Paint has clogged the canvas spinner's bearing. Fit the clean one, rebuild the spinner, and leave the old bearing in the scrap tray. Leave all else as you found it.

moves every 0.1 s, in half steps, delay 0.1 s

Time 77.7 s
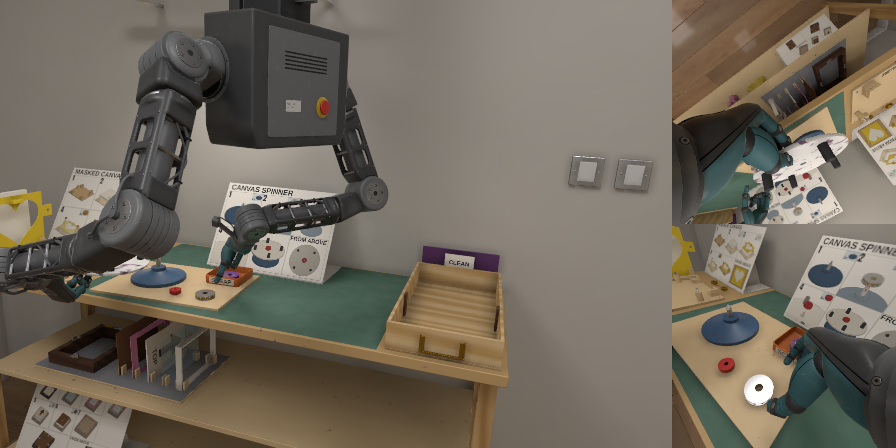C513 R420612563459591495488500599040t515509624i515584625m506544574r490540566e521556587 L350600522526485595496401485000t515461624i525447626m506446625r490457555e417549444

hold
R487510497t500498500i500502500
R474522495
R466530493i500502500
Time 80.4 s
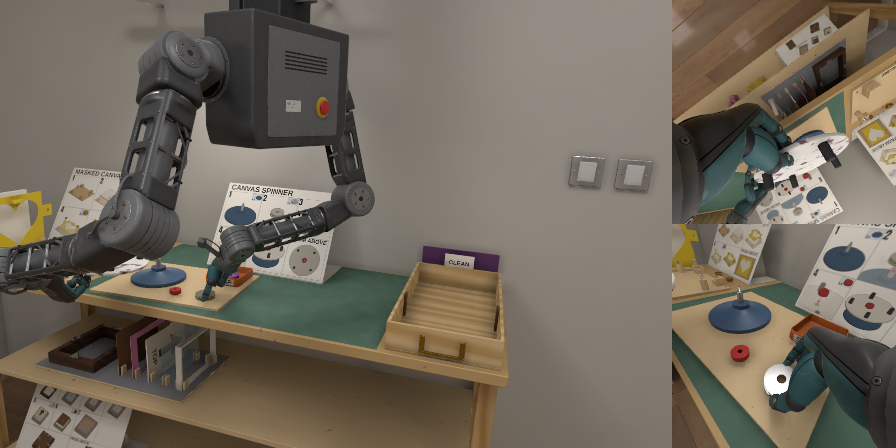C513 R411625562458591495487500599030t515516624i515577625m506544570r490540562e511559583 L350600523526485595496401485000t516461624i525447626m508446625r490457555e417549444

R498468502m500500497r500500497e506500507
R488450511e502500512
R476438523m500500497r500501497
R455440542
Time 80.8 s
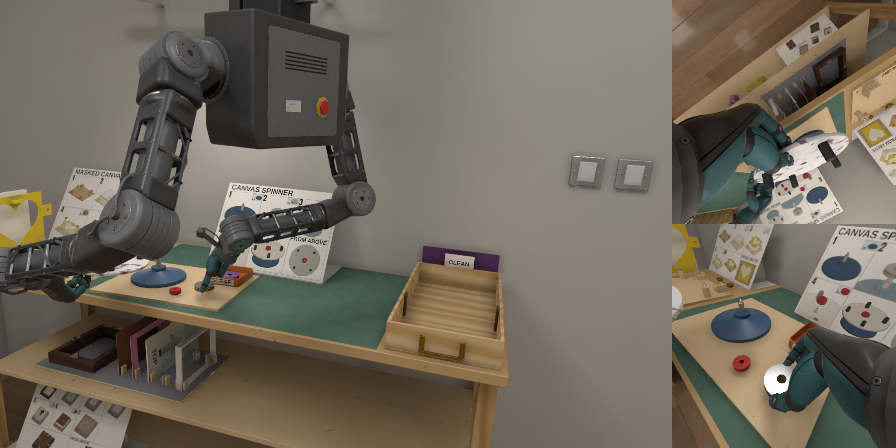C513 R409615564458591495487500599030t515516624i514577625m506544566r490541558e512559585 L350600523526485595496401485000t516461624i525447626m508446625r490457555e417549444

R437446560t502529493m500500497r500501498 L500500500
R426450570
R424454570e450512524
R426462568m500501499r500502499e444512528
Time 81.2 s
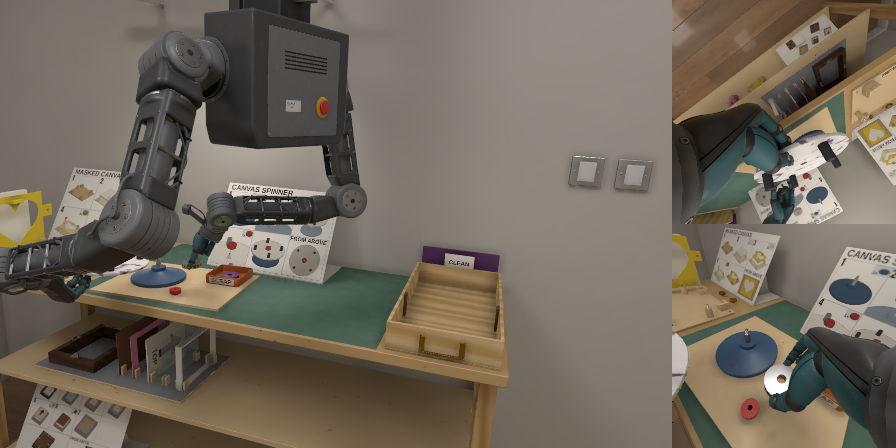C513 R397606576458591495488500599030t515516624i514577625m506544563r490541556e506561587 L350600523526485595496401485000t516461624i525447626m508446625r490457555e417549444

R428472568
R437486560
R445496552
R457502539
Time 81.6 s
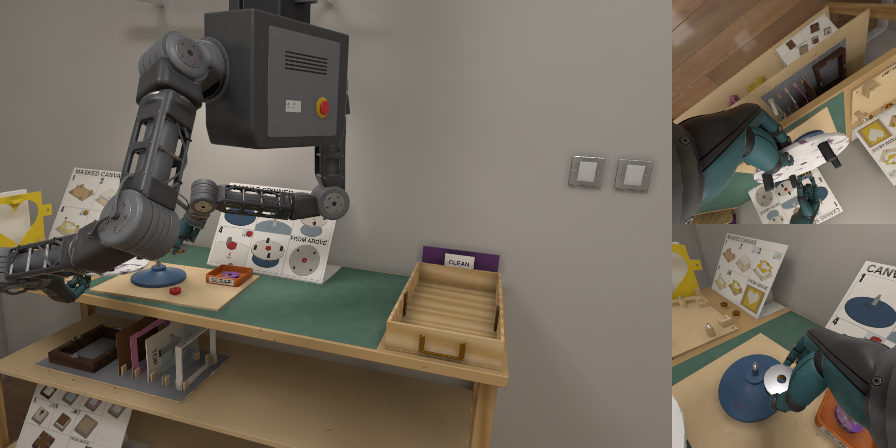C513 R381601591458591495488500599030t515516624i514577625m506545563r490543556e493563592 L350600523526485595496401485000t516461624i525447626m508446625r490457555e417549444

R469502529
R485502515
R495500505
hold
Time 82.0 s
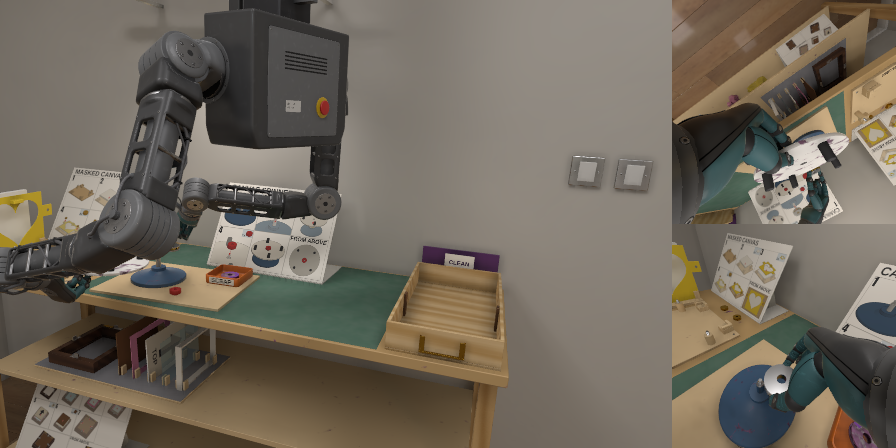C513 R377602595458591495488500599030t515516624i514577625m506545563r490543556e489563593 L350600523526485595496401485000t516461624i525447626m508446625r490457555e417549444

R500500500
R500500500498498500500
hold
R500500500500500500500
hold
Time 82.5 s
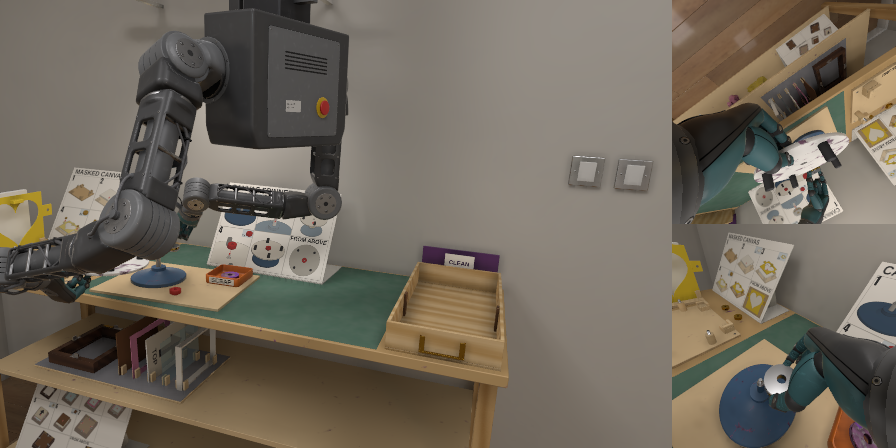C513 R377602595458591494487500599030t515516624i514577625m506545563r490543556e490563593 L350600523526485595496401485000t516461624i525447626m508446625r490457555e417549444

hold
hold
R481498498e480500504
R463500497
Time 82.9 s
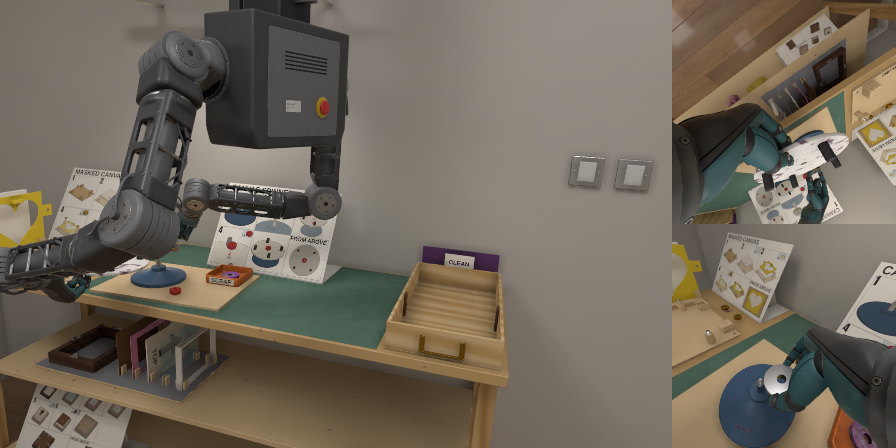C513 R376602595458591495487500599030t515516624i514577625m506545563r490543556e488563594 L350600523526485595496401485000t516461624i525447626m508446625r490457555e417549444

R456502497
R465510497
R479516498
R492522500
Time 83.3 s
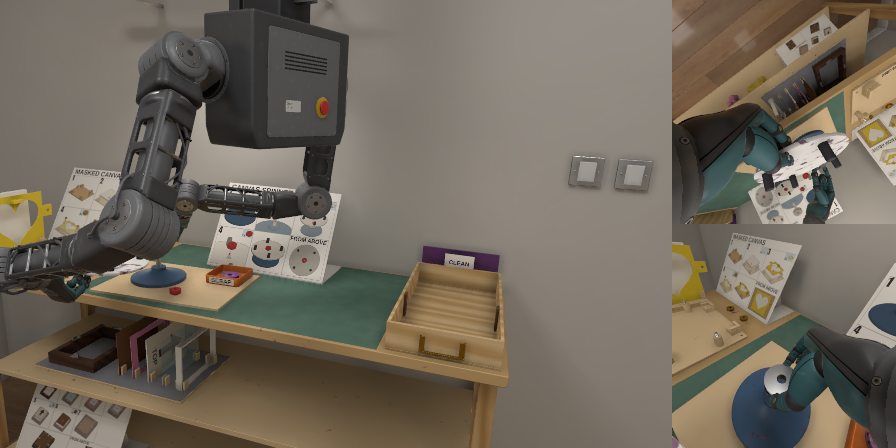C513 R369603594458591495487500599030t515516624i514577625m506545563r490543556e482563592 L350600523526485595496401485000t516461624i525447626m508446625r490457555e417549444

R498524498 Lt508456472i493521489m497519489
R500526498
R500528500
R500530500
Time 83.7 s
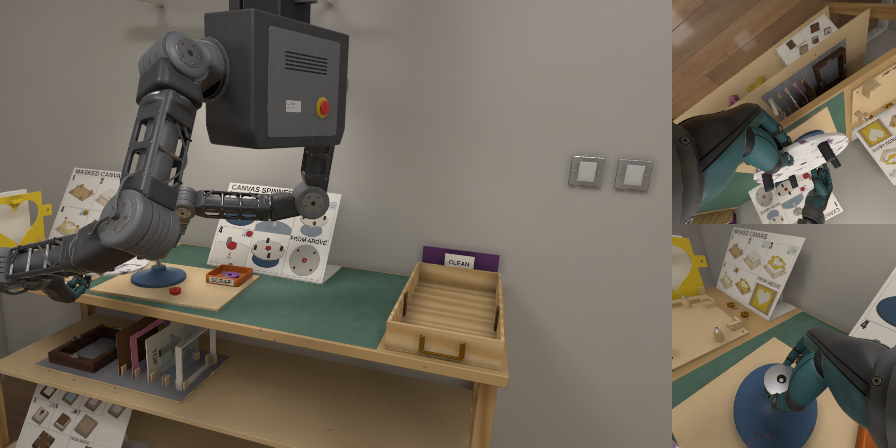C513 R368608594458591495487500599030t515516624i514577625m506545563r490543556e481563592 L350600522526485595496401485000t516461624i525447626m507446625r490457555e417549444

R500530500
R500526500
R500514502
hold
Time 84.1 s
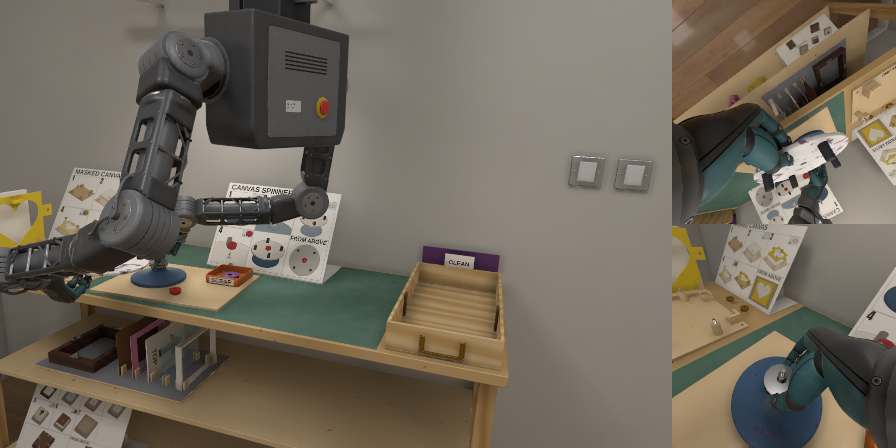C513 R368615594458591494487500599030t515516624i514577625m506545563r490543556e480563592 L350600522526485595496401485000t516461624i525447626m507446625r490457555e417549444

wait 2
R500502500t500515498i502485498 Lm498518490
R500502500500502498500t499500500i500499500
Rt500498500i500502500
R500498500500498500500t500496500i500504500
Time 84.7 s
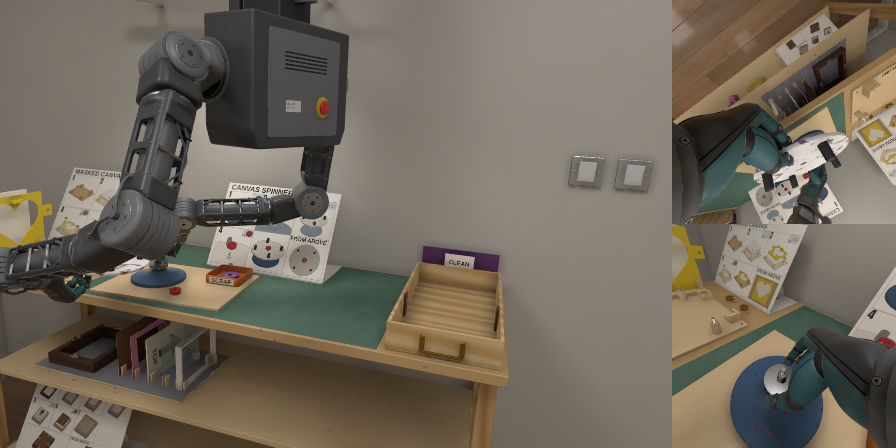C513 R368615594458591495488500599031t515515625i515577625m506545563r490543556e480562591 L350600523526485595496401485000t516461624i525447626m507446625r490457555e417549444

R502482500t501490500i500510500m500499503r500499502
R502460502t500487500i500514500m500499506r500499505e506500509
R505434505500502500500t500492500i500509500m500500507r500499505e506500509
R508416511502502500500m500500506r500499505e506500511
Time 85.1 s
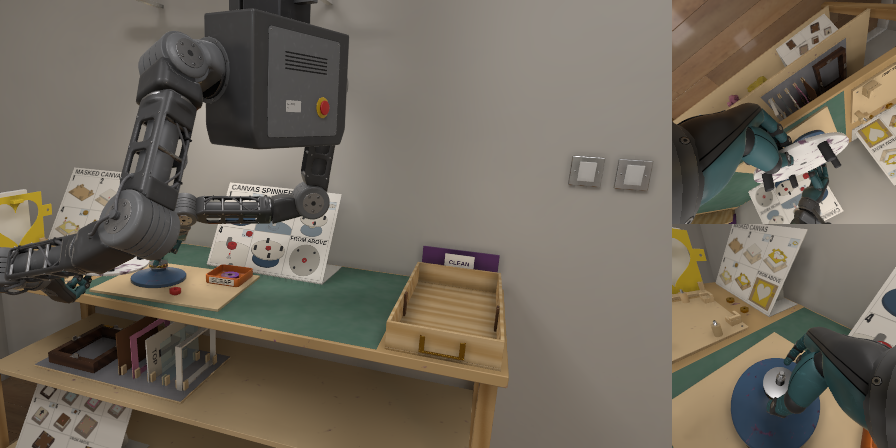C513 R368611594458591494487500599045t515505625i514587626m506544565r490542558e481563592 L350600522526485595496401485000t516461624i525447626m507446625r490457555e417549444

R511404516504504501500t500501500i500499500m500500506r500499505e499498533
R513398524509504502500r500499504e494498540
R514400540509506502500r500499503e496498531
R518406549509506502500r500499502e499498525
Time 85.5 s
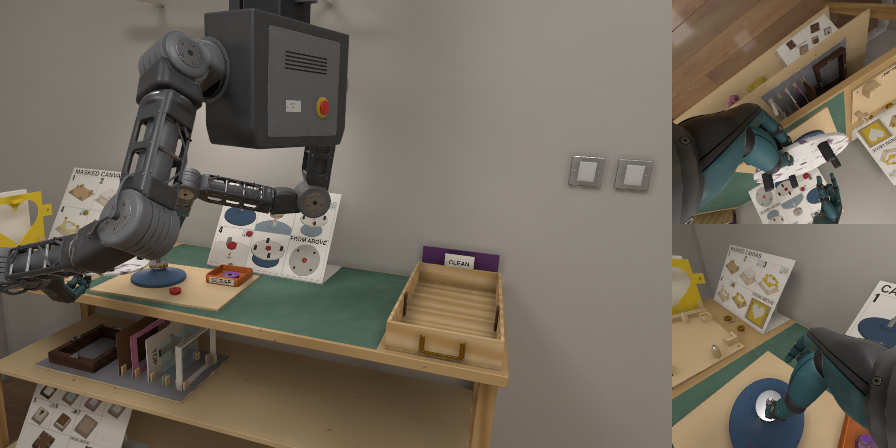C513 R371591598457590499489496599049t515503625i514591625m506544573r490541564e481562598 L350600523526485595496401485000t516461624i525447626m507446625r490457555e417549444

R521414561509506502500e502496530
R521422573509506502500e505494536 L501498504
R523430581509506502500e506492540 L506500517
R523434583510506500500e506492542 L509500535
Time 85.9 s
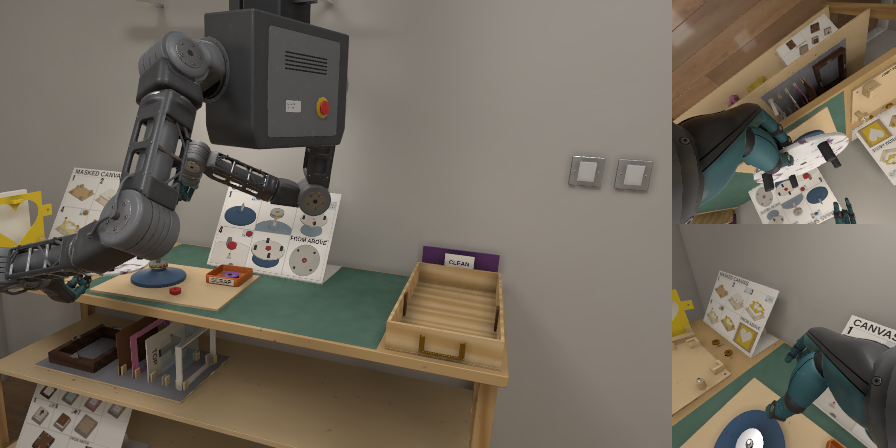C513 R375570613455589507495490599049t515503625i514590625m506544574r490540566e482561607 L350600523526485595496401485000t516461624i525447626m507446625r490457555e417549444

R525434585510506500500e508494529 L515502554
R523434585509506502500e507494525 L518502570
R523436585509506502500e505492534 L523504583
R523434585509506502500e502490540 L525504593
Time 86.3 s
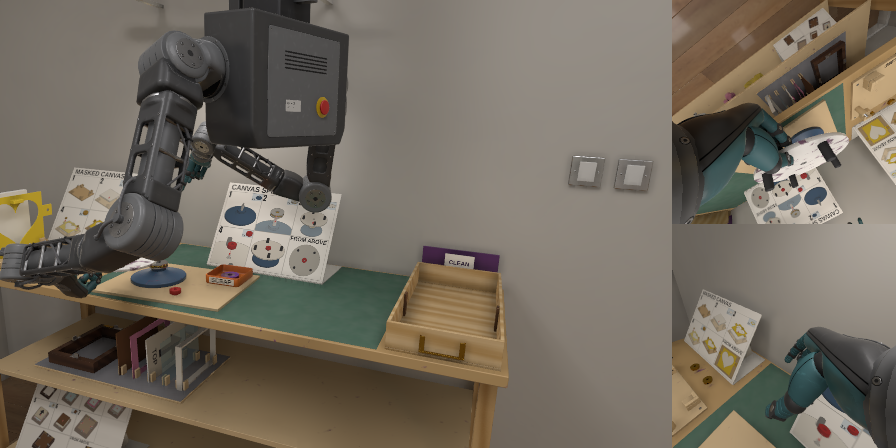C513 R381556631455588514499483599049t515503625i514590625m506544574r490540566e484560614 L353600535526485595496401485000t516461624i525447626m507446625r490457555e418552449

R523434585509506502500e501488543 L524504597
R523436581509504502500e501486543 L526504597
R521442575509504502500e500486539 L525504591
R519450565507506503500e499486533 L523506583502500500500
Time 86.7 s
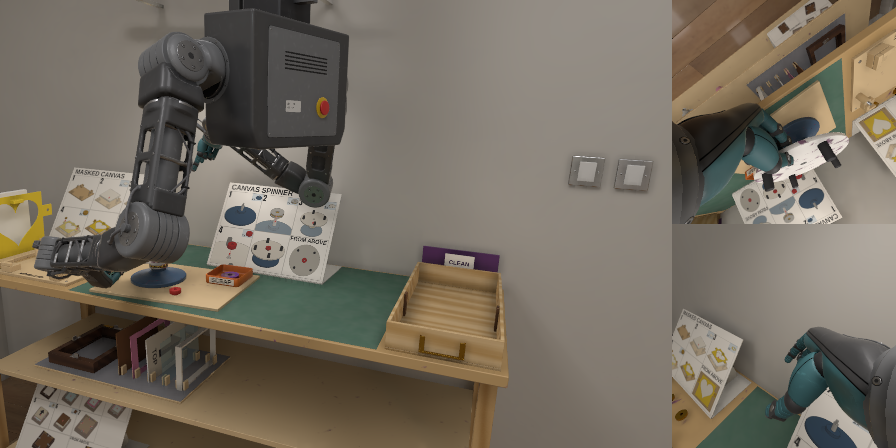C513 R385544647454587521502478598049t515503625i514590625m506544574r490540566e484557620 L358601554526485595496401485000t516461624i525447626m507446625r490457555e418556456

R515460552506504501500 L518508568
R510468541504502501500 L516510558
R507482523502502502500 L511510543
L508508529
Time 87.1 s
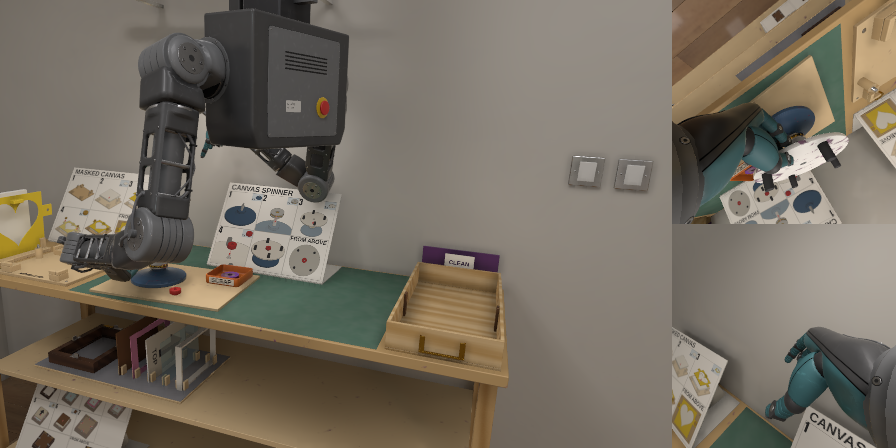C513 R389534659454585525505474596049t515503625i514590625m506544574r490540566e484555626 L362603569526484595496401485000t516461624i525447626m507446625r490457555e417559464

L503504516
hold
hold
hold
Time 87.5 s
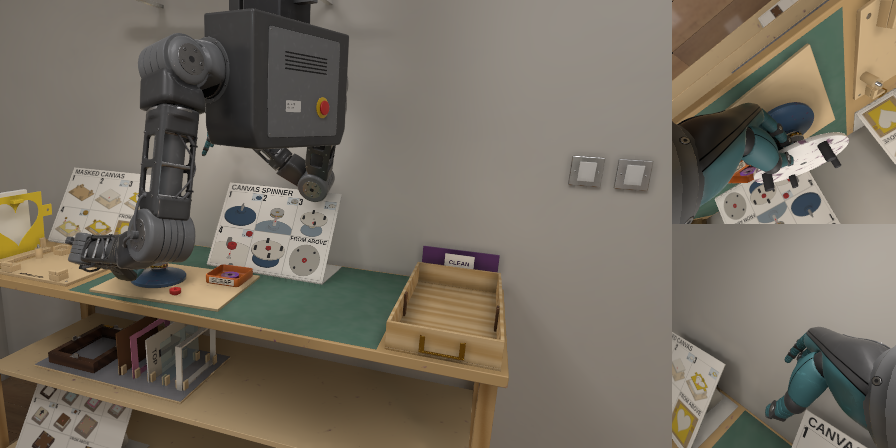C513 R389533660454585526506474596049t515503625i514590625m506544574r490540566e484555627 L363604574526484595496401485000t516461624i525447626m507446625r490457555e417560467

hold
L500504500501500494500
L500512498502500489500
L500518500502500491500
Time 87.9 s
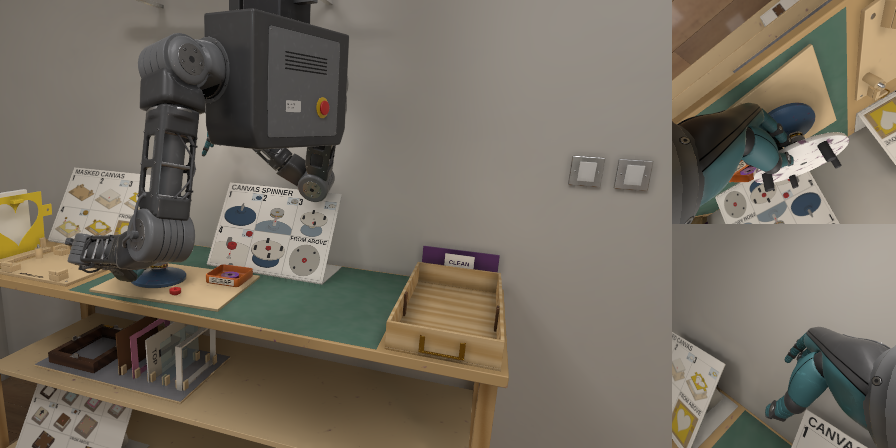C513 R389533660454585526506474596049t515503625i514590625m506544574r490540566e484555627 L364605573526484595493401485000t516461624i525447626m507446625r490457555e417560467

L500522500501500496500
L500524500
L500524500
L500522502
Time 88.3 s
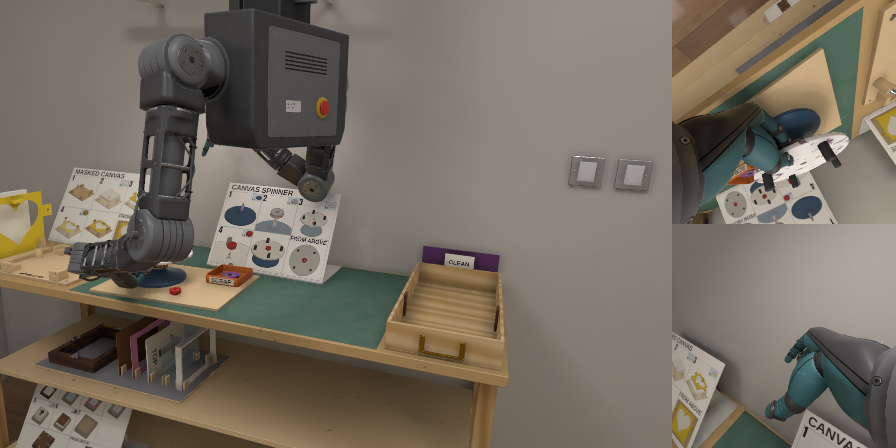C513 R389533660454585526506474596049t515503625i514590625m506544574r490540566e484555627 L363610573525483595491402485000t516461624i525447626m507446625r490457555e416561469

L500520502
L498512500
hold
hold
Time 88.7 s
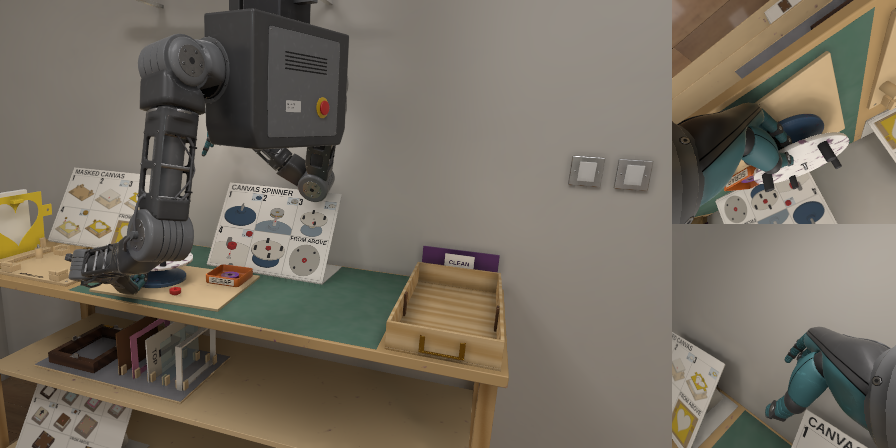C513 R389533660454585526506474596049t515503625i514590625m506544574r490540566e484555627 L363614573525483595491402485000t516461624i525447626m507446625r490457555e415561471

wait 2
L500500500500500500500t504475490i496511496m499509496
Lt500501500i500501500m500501500
Lt500502500i500498500m500498500
L500500498500500500500t500503500i501496500m500496500
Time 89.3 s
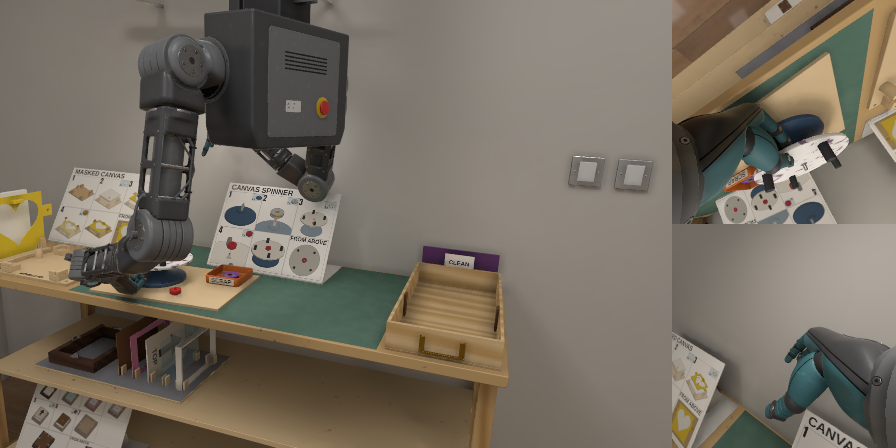C513 R389533660454585526506474596049t515503625i514590625m506544574r490540566e484555627 L363614573525483595491402485004t516464625i525446626m507445625r490457555e415561471

L498500490495500503500t500508499i501487500m500489500r500501503
L494498479489500506500t500522499i500476499m500477500r500501505
L491496467482500512500t500519499i500480499m500481500r500501505
L490494461477502515500t499512500i498488499r500501505
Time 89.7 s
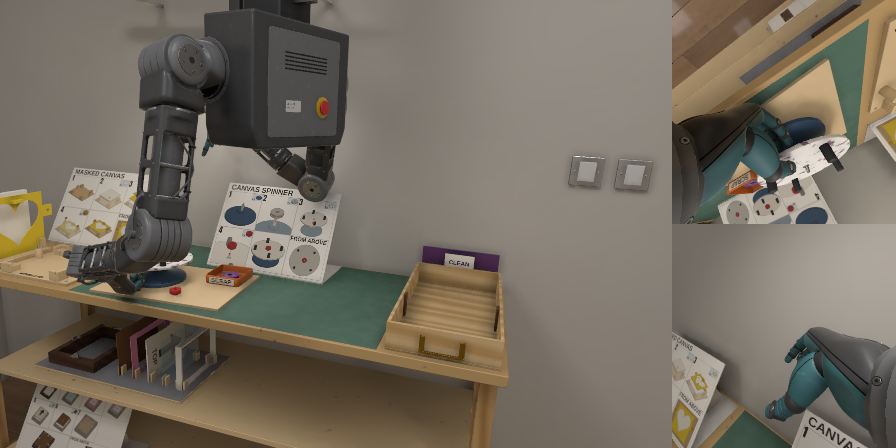C513 R389533660454585526506474596049t515503625i514590625m506544574r490540566e484555627 L362614570526489596494401491033t516477624i526429626m507429625r490458559e415560469

L490488463475506519500i498497500r500501505
L489482467476512523500r500501504
L491480473474514524500m499500500r500501503
L491478475474514524500r500501502
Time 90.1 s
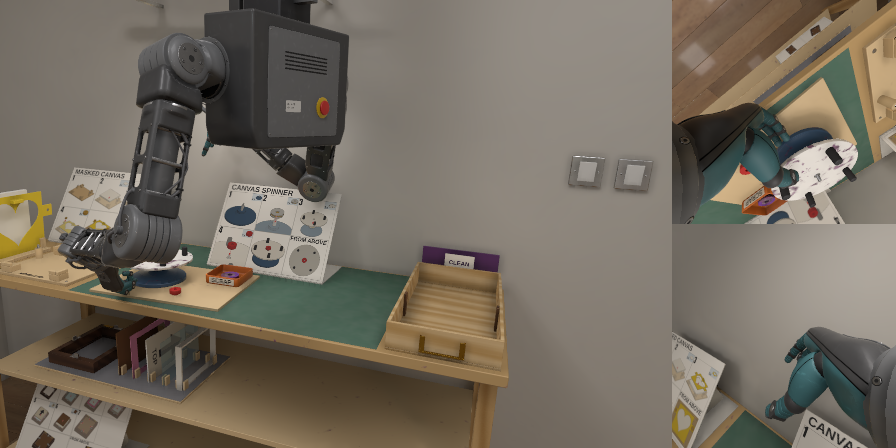C513 R389533660454585526506474596049t515503625i514590625m506544574r490540566e484555627 L361612562531511594510401509047t515484624i524422625m507422625r490459564e413557460

L496478478476516523500
L502480481476516523500
L512482489477516525500
L524484497477514525500
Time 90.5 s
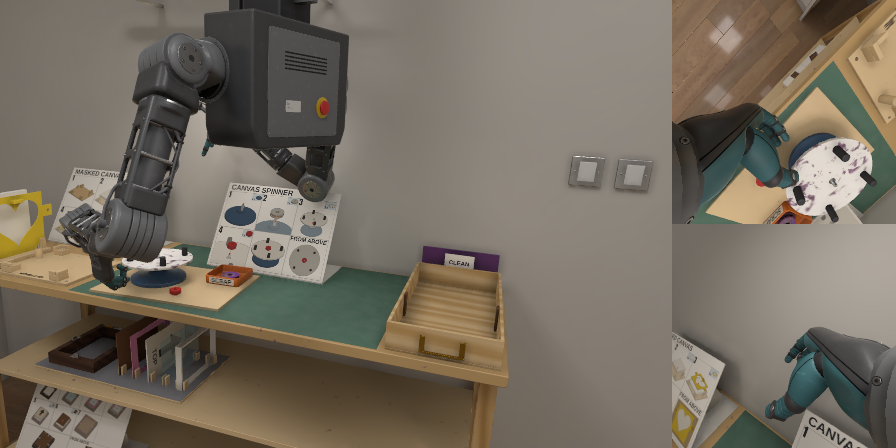C513 R389533660454585526506474596049t515503625i514590625m506544574r490540566e484555627 L360608558537535586529407525047t515484624i524422625m506422625r490460566e409554454

L529486500474514524500
L531486502474516524500
L531486502476516523500
L533486501476514523500
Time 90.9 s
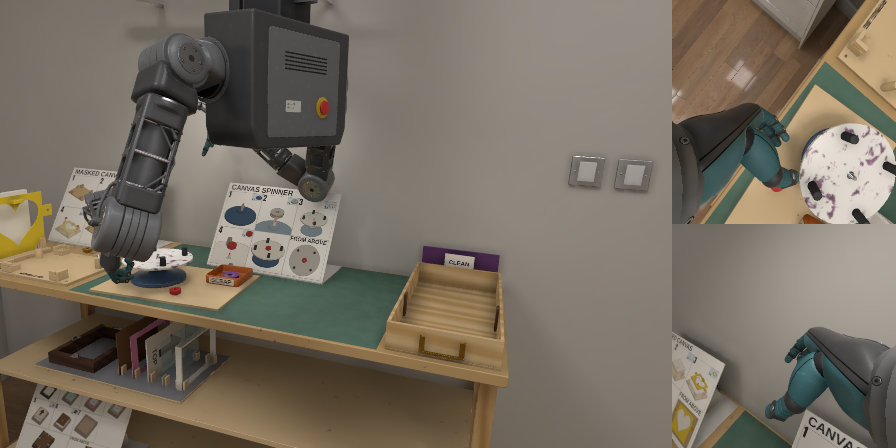C513 R389533660454585526506474596049t515503625i514590625m506544574r490540566e484555627 L366606557538557573548420536047t515484624i524422625m506422625r490460566e408553452

L533486503476514523500
L531486504476516523500
L531486502474516524500
L533488501474514524500
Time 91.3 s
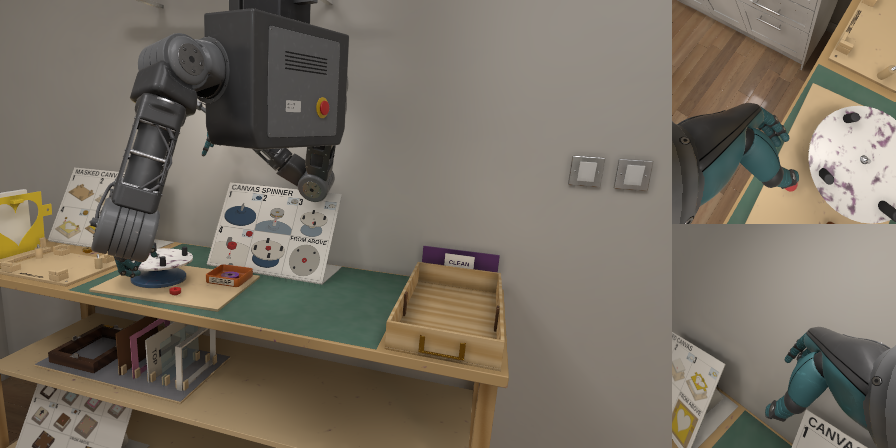C513 R389533660454585526506474596049t515503625i514590625m506544574r490540566e484555627 L373604557533575557566438543047t515484624i524422625m506422625r490460566e406554454

L535488503476514523500
L535488503476516523500
L533488503474516524500
L533488503474516524500
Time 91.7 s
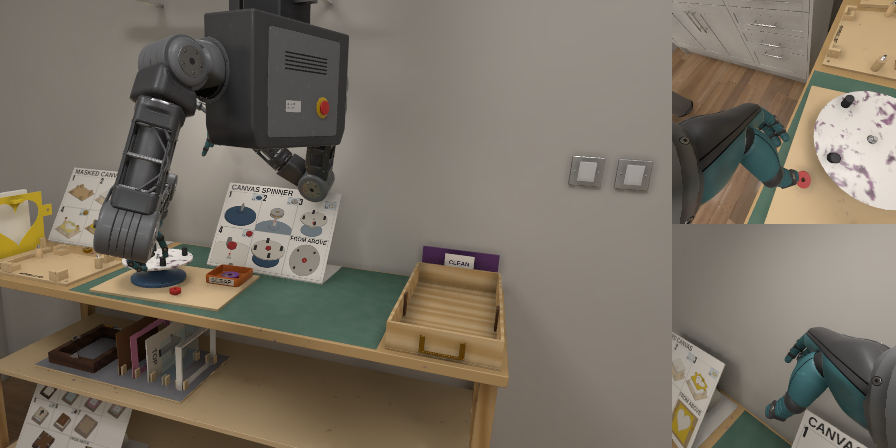C513 R389533660454585526506474596049t515503625i514590625m506544574r490540566e484555627 L380601556524589539580459544047t515484624i524422625m506422625r490460566e405556458

L533490503476514523500
L534492505476514523500e491508535
L531496510474516524500e488510541
L524502516475516526500
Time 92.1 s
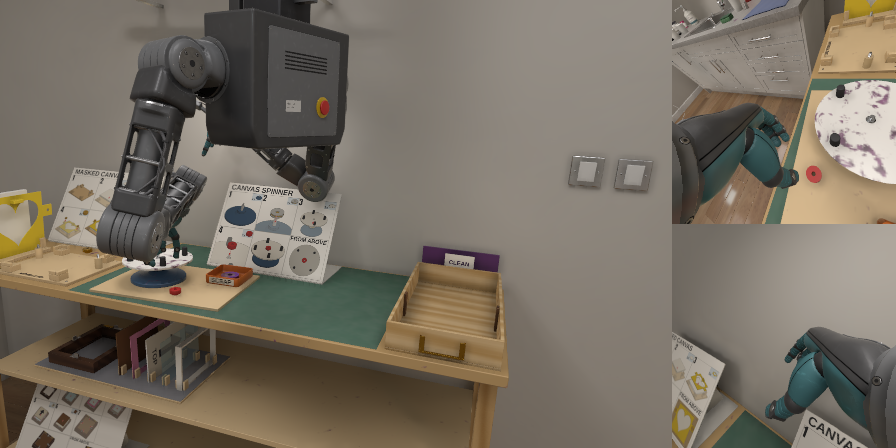C513 R389533660454585526506474596049t515503625i514590625m506544574r490540566e484555627 L387600556510597520590482540047t515484624i524422625m506422625r490460566e404558465

L518510521476514523500e508514549
L513514526478514521500e522514549
L509514525480512520500e531512543
L506514521481510518500e530508537
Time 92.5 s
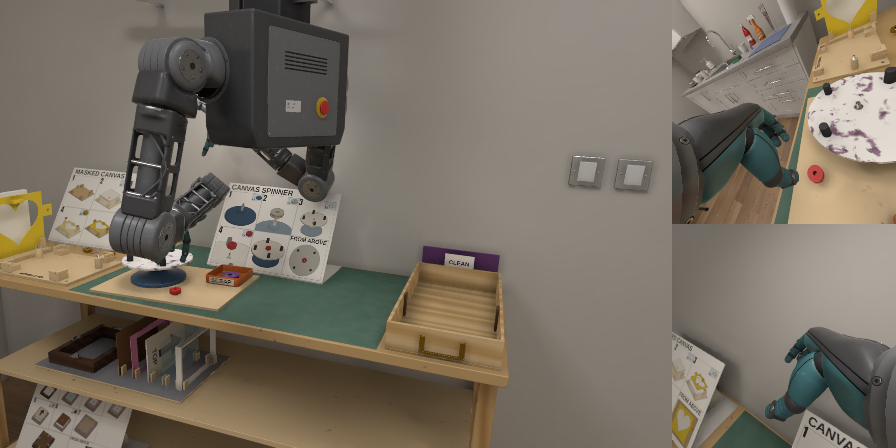C513 R389533660454585526506474596049t515503625i514590625m506544574r490540566e484555627 L390602560494600502595505531047t515484624i524422625m506422625r490460566e405561476

L507512517486508513500e518506529
L505508513490506510500
hold
L500500502498502502500
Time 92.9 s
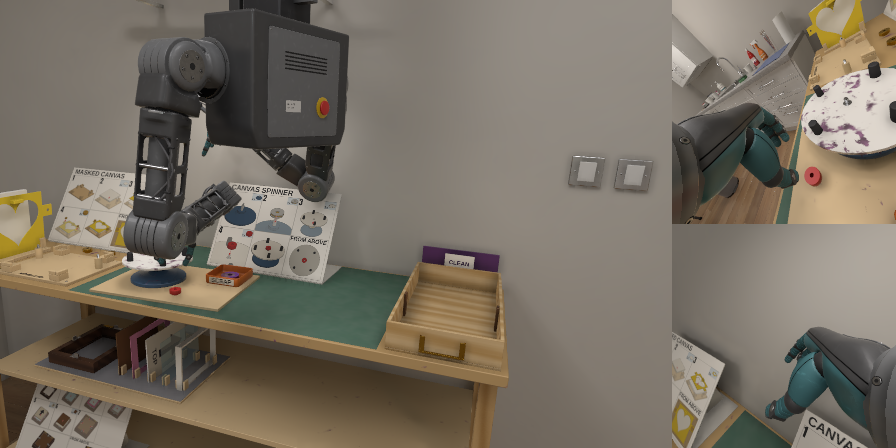C513 R389534660454585526506474596049t515503625i514590625m506544574r490540566e484555627 L390604563484598493595517525047t515484624i524422625m506422625r490460566e409562482

hold
hold
L500514500503496495500t500497500i500501500m500501500
L500528500506490491500t501492499i500504500m500503500r500500498
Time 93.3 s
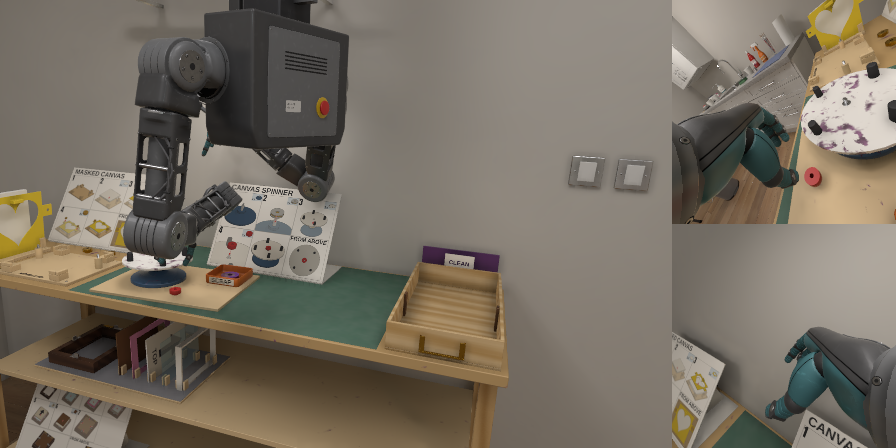C513 R389533660454585526506474596049t515503625i514590625m506544574r490540566e484555627 L390604563484598493595517525047t515484624i524422625m506422625r490460566e409562483

L498540500507484486500t500497500i500501500m500501500r500499500
L496546501509482484500t500501500r500500501
L498546500507484484500r500500501
L500544498506486489500t500503500
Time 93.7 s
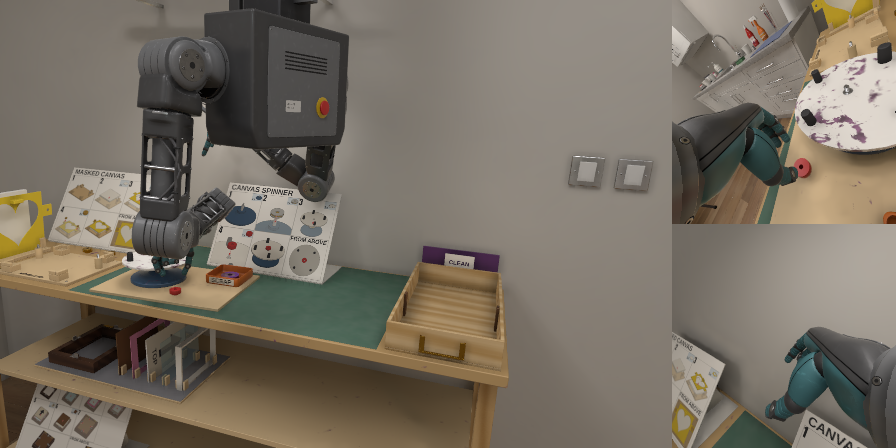C513 R389533660454585526506474596049t515503625i514590625m506544574r490540566e484555627 L390613564495600497593506536042t515481624i524424625m506424625r490460566e413563483

L498542500505490493500
L498540500503496495500
L500534500
L500528500
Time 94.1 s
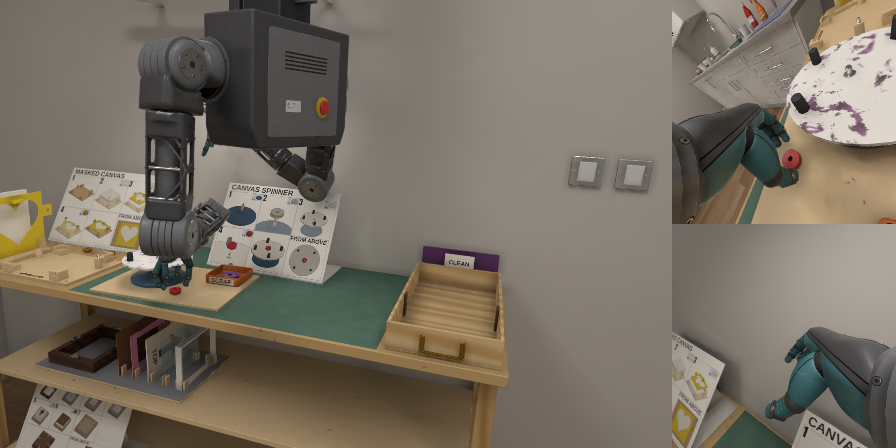C513 R389533660454585526506474596049t515503625i514590625m506544574r490540566e484555627 L390622564500600500591500541044t515483624i524424625m506423625r490460566e415563484

L500518500
Le494500499
hold
hold
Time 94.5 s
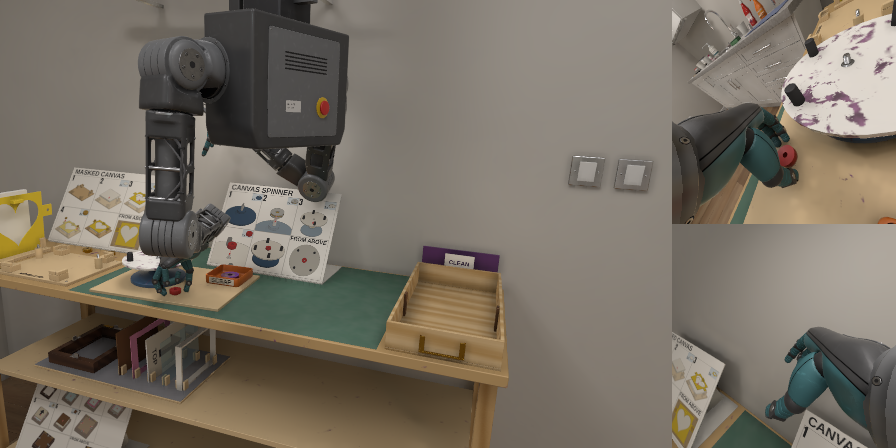C513 R389533660454585526506474596049t515503625i514590625m506544574r490540566e484555627 L390625564500600500591500541044t515483624i524424625m506423625r490460566e415563484

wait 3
Lt500488500i500512500m500511500
L502500500
Lt500496500i500502500m500501500
Lt501483495i499507497m500507497r500500498
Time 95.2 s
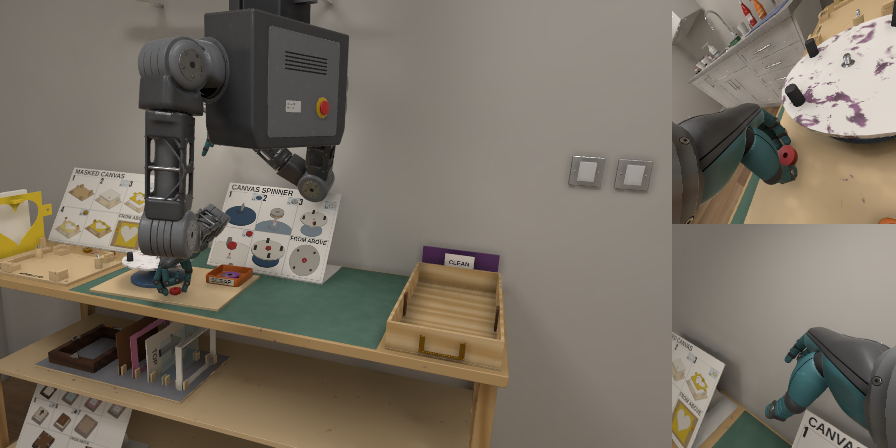C513 R389533660454585526506474596049t515503625i514590625m506544574r490540566e484555627 L390625564500600500591500541026t515474624i524433626m506432625r490460566e415563484

Lt503471490i498514496m500513495r500500497
Lt504462483i497521493m499520492
Lt505463483i497521493r500500497
Lt505465484m500517493r500500497
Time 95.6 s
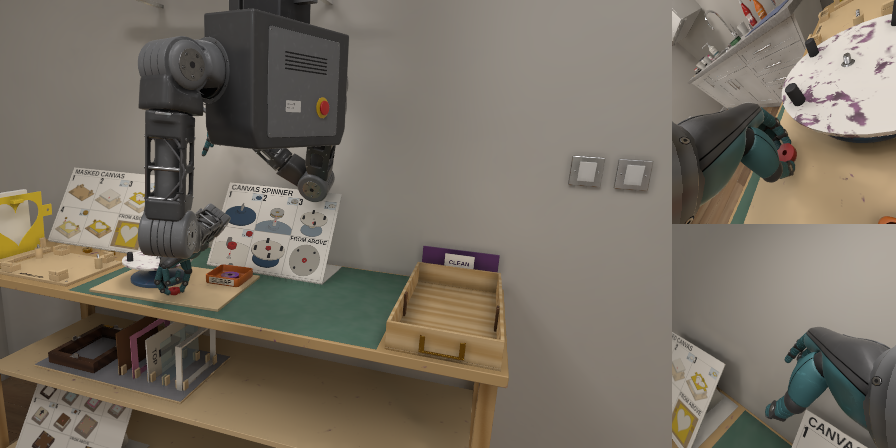C513 R389533660454585526506474596049t515503625i514590625m506544574r490540566e484555627 L390625564500600500591500541022t515470623i524433625m506434624r490460563e415563484

L500496500t504470487i498518494m501514495
L500480500t503474490i499515496m501512496r500500497
L500460500500498500500t502477492i499513497m499510497
L500436500t501485496i499510498m499507498r500499497
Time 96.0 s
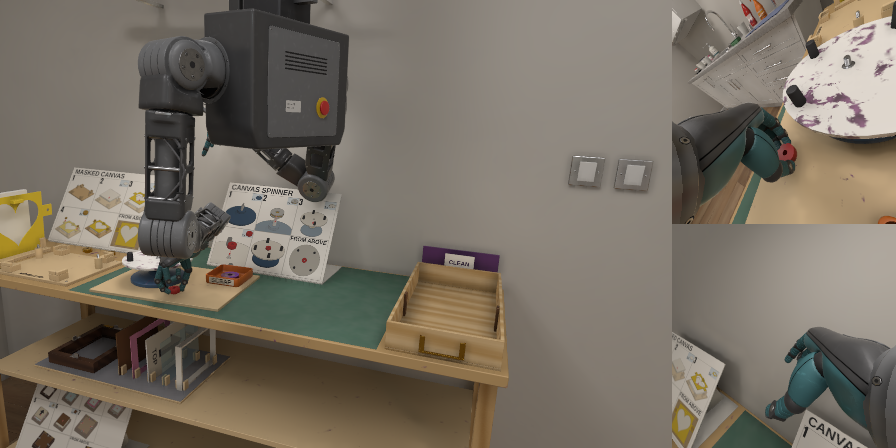C513 R389533660454585526506474596049t515503625i514590625m506544574r490540566e484555627 L390623564500600500591500541022t515470624i524432625m506434625r490460560e415563484

L498418500500498500500t501490497i498507498m500505498r500499497e491498498
L495404503500498500500t501491497e487498507
L489402515500496500500t501490497r500499498e513502524
L470432543500496500500t501487496i499508498r500498499e515502554
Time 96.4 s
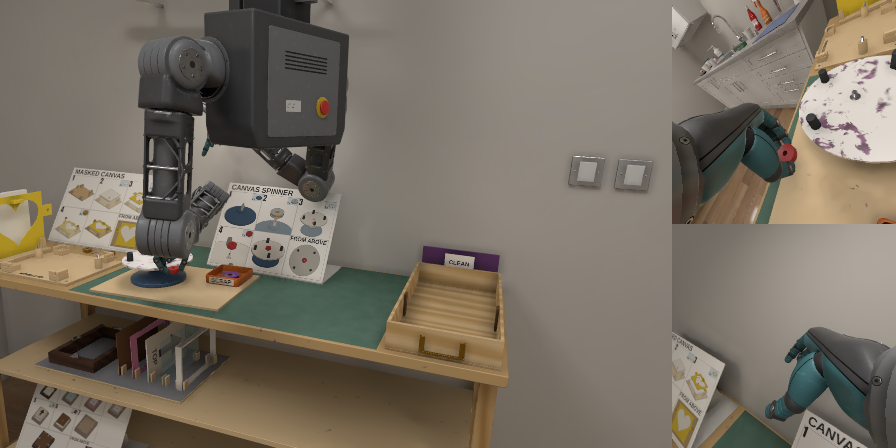C513 R389533660454585526506474596049t515503625i514590625m506544574r490540566e484555627 L390607564500600500590500543023t515471624i524433625m506433625r490459557e414562483

L451470569500496500500t502480494i499511497m500508497
L437494580498496500500
L438506578500496500500t503478493i498512497m499509497
R500500500 L450508567t503476492i498513496m499510496e454486566
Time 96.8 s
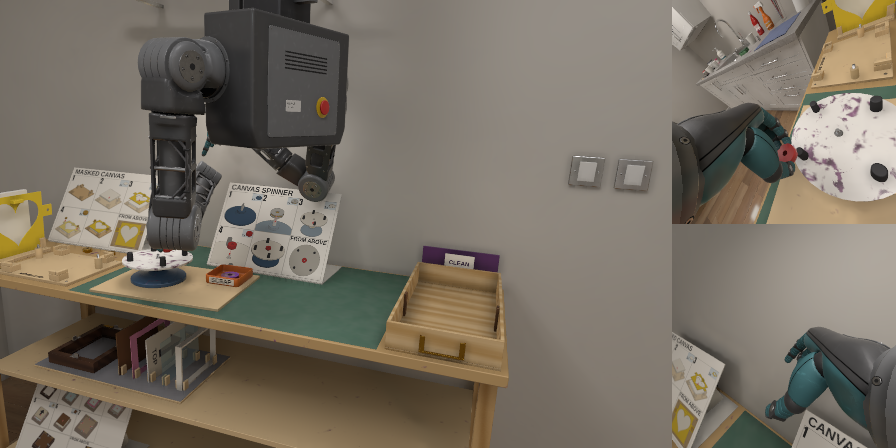C513 R389533660454585526506474596049t515503625i514590625m506544574r490540566e484555627 L381598576500600500589500546023t515471624i524433625m507434625r490457556e413562498

L458508555500498500500t503477492e437482552
L466506542500498502500t503478493e442482538
L476504531t503479493i498512497m500509497e458484527
L489502515e476490513
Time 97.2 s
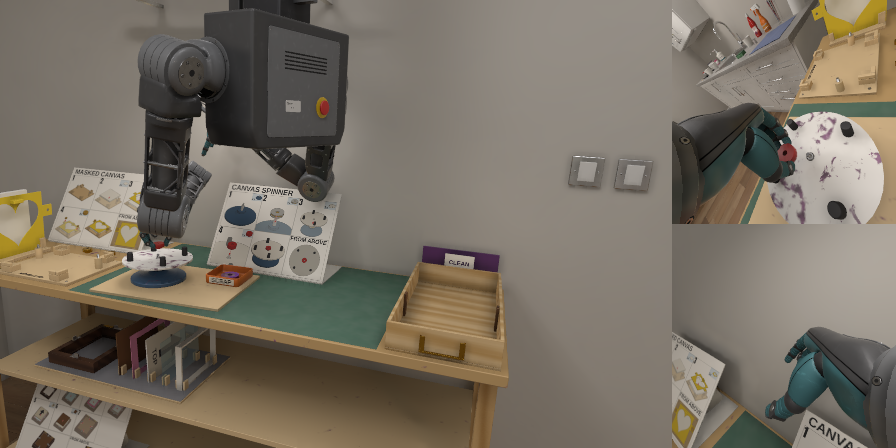C513 R389533660454585526506474596049t515503625i514590625m506544574r490540566e484555627 L371599590500600500588500547022t515471624i524433625m506434624r490457556e401558512

Lt502481494i498511497m500508498
L500500500t502482495m500507498
Lt502483495i499510497
Lt502484495
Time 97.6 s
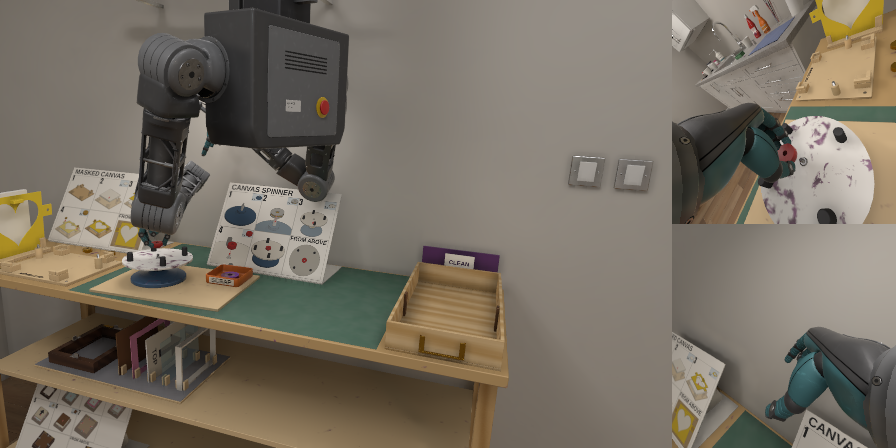C513 R389533660454585526506474596049t515503625i514590625m506544574r490540566e484554627 L370600591500600500588500547023t515471624i524433625m506434625r490457556e400557512

Lt502485496i499509498m500506498
Lt502486496
hold
Lm500505498
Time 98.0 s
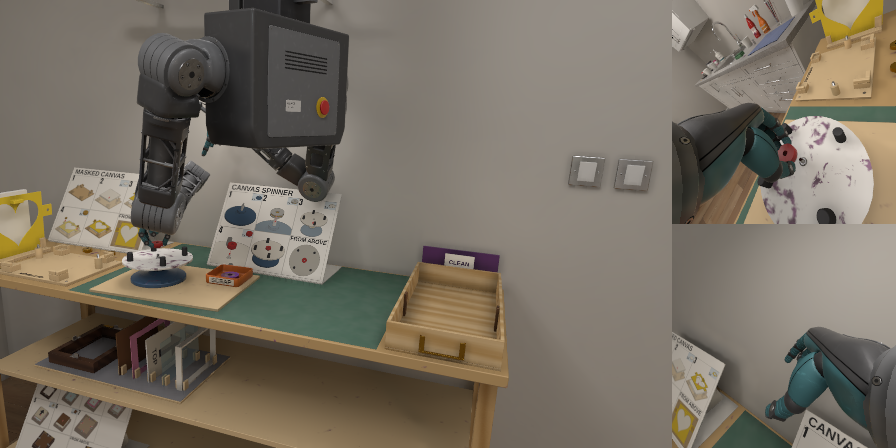C513 R389533660454585526506474596049t515503625i514590625m506544574r490540566e484555627 L370600591500600500588500547023t515471624i524433625m506434625r490457556e400557512

Lt501486496
L500502502t501487496i499508498
L502510508
L501518514e490496512
L501518514t502485496i498509498m500506498e484492513
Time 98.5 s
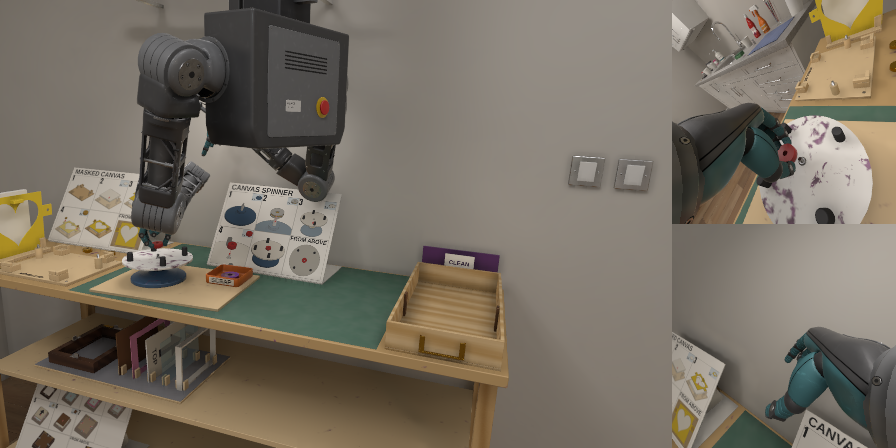C513 R389533660454585526506474596049t515503625i514590625m506544574r490540566e484555627 L370601592500600500588500547023t515471624i524433625m506434625r490457556e399557513

L498514511t502484495i498510497e486492509
L499510504t502482495i498511497m500508497e489494504
L498508500e485498499
L497506496e485498497
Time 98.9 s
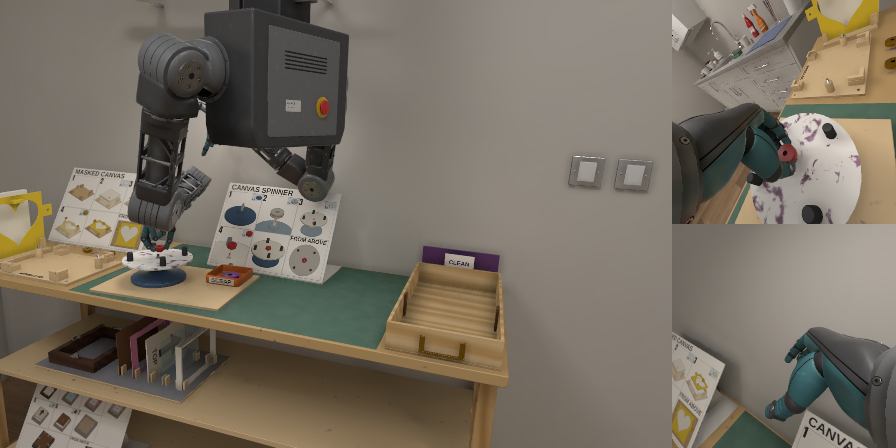C513 R389533660454585526506474596049t515503625i514590625m506544574r490540566e484554627 L370604594500600500588500547023t515471624i524433625m506434625r490457556e397556515

L497504496e487498497
L499504496e491498498
L499504496t501484495i499510497m500507498
L500506498
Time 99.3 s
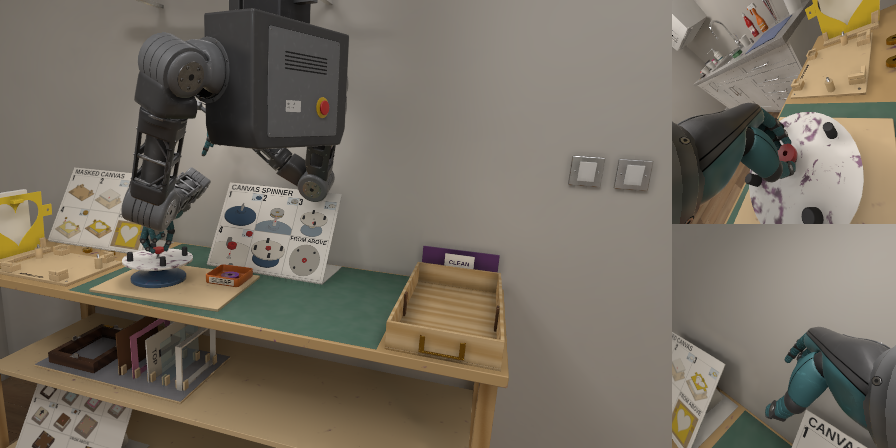C513 R389533660454585526506474596049t515503625i514590625m506544574r490540566e484555627 L369605593500600500588500547023t515471624i524433625m506434625r490457556e394555514

L500506502
L500506502
L502506502
L502504502t502485496m500506498
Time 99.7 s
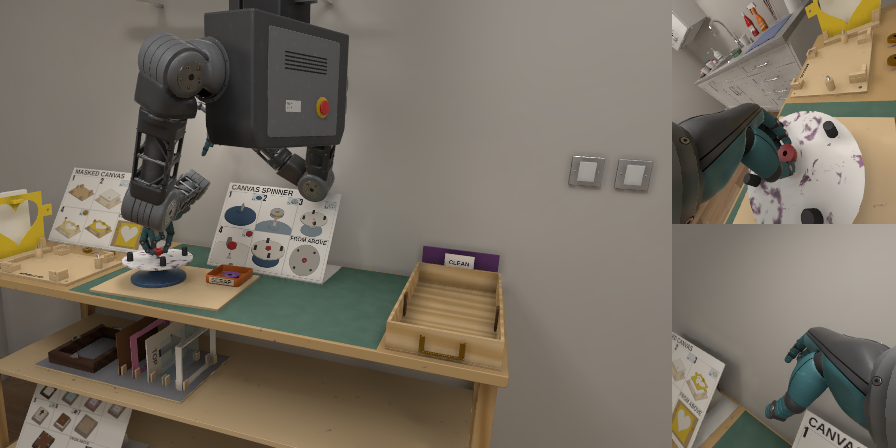C513 R389533660454585526506474596049t515503625i514590625m506544574r490540566e484555627 L369606593500600500588500547023t514471624i524433625m506434625r490457556e394555514

hold
hold
hold
L502498502500518498500
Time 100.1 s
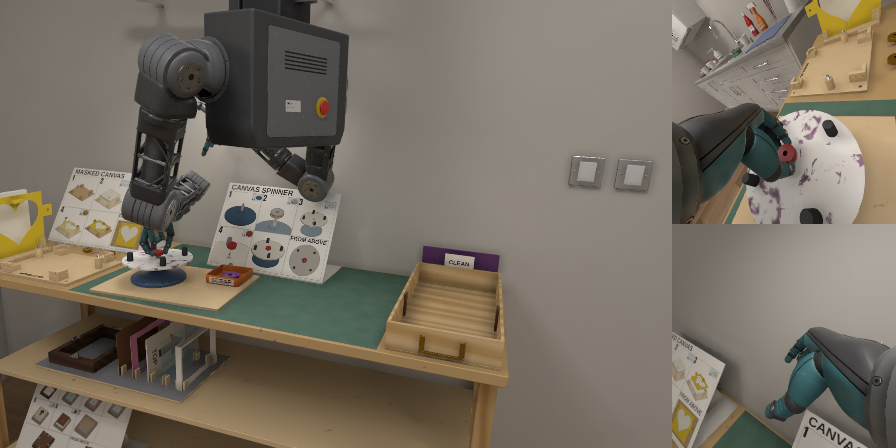C513 R389533660454585526506474596049t515503625i514590625m506544574r490540566e484555627 L369607593500600500588500547023t515471624i524433625m506434625r490457556e395555514

L502498502500542498500t502486496
L502498500502566500500
L504498499502586500500e441494422
L504496499502600500500
